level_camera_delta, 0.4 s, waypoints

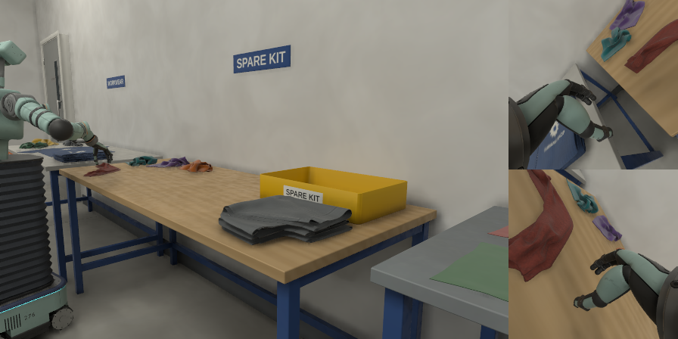R -788 267 1908, 9 100 0, 53 -5 85, 57, tips 12 5 105, 18 74 106, 3 74 105. L -1169 178 2279, 0 100 0, -73 0 -68, 57, tips 13 -5 104, 18 -74 105, 4 -74 105. Base. Camera 349, 0 16 99, 100 0 0

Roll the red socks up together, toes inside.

R420510559501469509501t500500500m500500500 L499500500500500500501t500500500i500500499 B500500500
